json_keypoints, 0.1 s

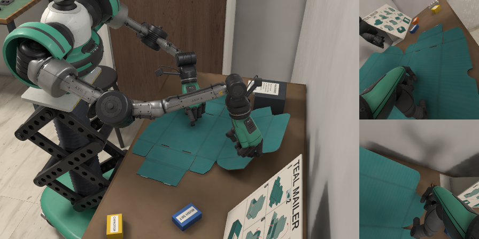R 662 -222 88, -32 17 -93, 81 -47 -36, 26, tips 16 16 107, 17 70 104, 6 44 74, -10 40 66, -21 39 59. L 462 -13 1, 0 0 -100, -45 89 0, 33, tips 16 -14 108, 16 -79 109, 6 -43 74, -10 -41 66, -21 -39 60. Base. Camera 686 -1052 861, -19 76 -63, 97 23 -2
{"right": {"points": [700.2, -241.7, 200.4, 643.5, -211.2, 96.6, 680.4, -232.5, 80.2], "thumb": [15.6, 16.1, 106.9], "index": [17.3, 69.9, 104.3], "middle": [6.0, 43.6, 74.4], "ring": [-9.9, 40.4, 66.2], "little": [-21.4, 39.1, 59.5]}, "left": {"points": [461.6, -13.3, 121.0, 450.0, 10.4, 1.1, 473.5, -36.6, 1.0], "thumb": [15.8, -13.6, 108.4], "index": [15.6, -78.9, 109.0], "middle": [6.2, -43.4, 74.3], "ring": [-9.7, -40.5, 66.3], "little": [-21.2, -39.0, 59.9]}, "base": [0.0, 0.0, 0.000]}

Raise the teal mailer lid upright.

{"right": {"points": [700.7, -237.8, 196.7, 643.3, -207.8, 93.4, 678.5, -227.8, 77.2], "thumb": [15.6, 16.0, 106.9], "index": [17.2, 68.5, 105.8], "middle": [6.0, 43.7, 74.7], "ring": [-9.9, 40.5, 66.1], "little": [-21.3, 39.3, 59.4]}, "left": {"points": [463.4, -12.7, 110.5, 450.9, 10.9, -9.3, 474.1, -35.4, -9.7], "thumb": [15.9, -16.7, 109.4], "index": [14.0, -83.9, 111.0], "middle": [6.2, -43.4, 74.6], "ring": [-9.8, -40.5, 66.4], "little": [-21.5, -39.2, 59.3]}, "base": [-0.2, 0.1, 0.001]}
